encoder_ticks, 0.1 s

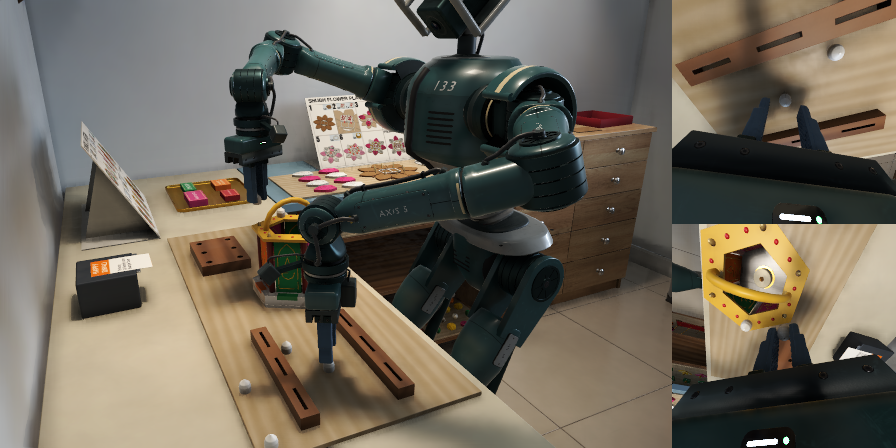R joints 111 16 -109 85 -68 80 124, 482 -39 993, 0 0 -100, 87 50 0, 16. L joints 87 53 -104 95 87 -74 12, 475 284 833, -1 0 -100, -51 -86 0, 38. Torso joints 368. Base. Camera 754 944 1294, -39 -86 -34, -91 41 -1
3317,2229,806,3019,1271,2955,3460,16,3036,2649,864,3129,3034,1205,2190,38,368,0,0,2048

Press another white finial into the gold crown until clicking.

3292,2223,793,3025,1251,2927,3471,0,3036,2649,864,3130,3034,1206,2190,38,368,0,0,2048
